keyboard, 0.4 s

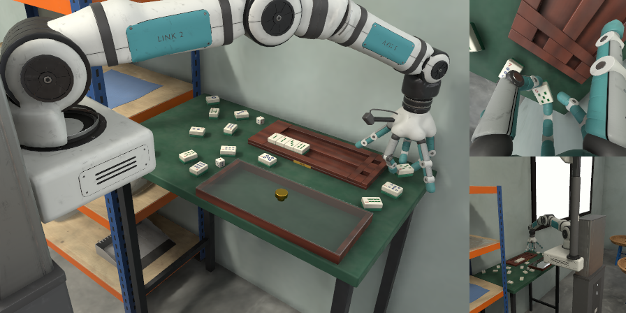R 405 572 905, 0 100 1, 86 0 51, 39, tips 0 -28 146, 109 -35 133, 15 21 146, -17 24 147, -109 -35 133. Base. Camera 612, 0 52 85, 100 -1 0

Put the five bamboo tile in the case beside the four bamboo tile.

> a57 r26 w8 i2 e36 x2
